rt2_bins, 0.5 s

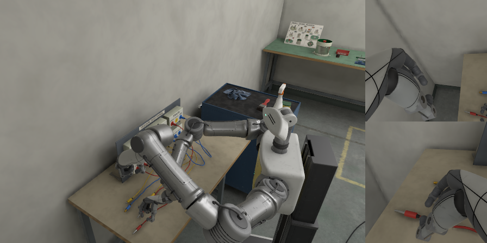R 627 232 42, 23 54 -81, 92 -38 0, 9, tips 17 32 122, 18 69 123, 7 47 80, -11 43 71. L 602 350 462, 5 -17 -98, -96 -29 0, 10, tips 17 -32 122, 18 -70 124, 7 -47 80, -11 -43 71. Base. Camera 245 1027 1171, 20 -81 -54, -97 -24 1

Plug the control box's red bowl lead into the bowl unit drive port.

0 140 146 116 128 128 130 232 128 128 128 128 128 128 128 128 128 128 128 128 128 128 128 128 128 128 230 128 128 128 128 128 128 128 128 128 128 128 128 128 128 128
